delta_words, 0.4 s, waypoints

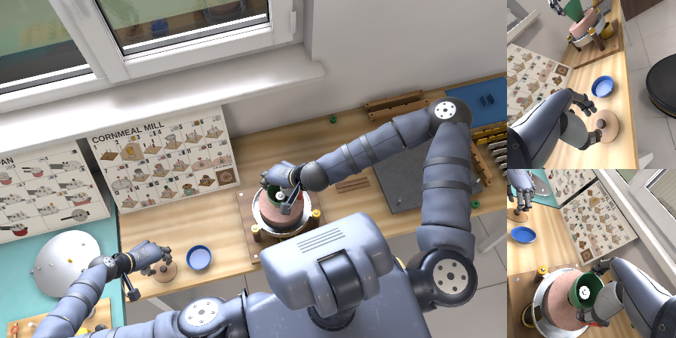R -25 1102 520, 1 100 2, -80 0 60, 70, tips 15 3 124, 24 88 125, 6 88 125, -10 42 56, -22 42 51. L -398 1241 355, 0 100 0, -73 0 -68, 33, tips 15 -23 124, 24 -71 125, 7 -71 125, -10 -40 66, -22 -39 59. Base. Camera 1307, -8 88 48, 100 9 0

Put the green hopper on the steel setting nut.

R down 13 tipaway 0 close 15t500511501i499494500m500494500r500500500l500500500 L right 0 open 1t500500500i500500500m500500500r500500500l500500500 B500500500
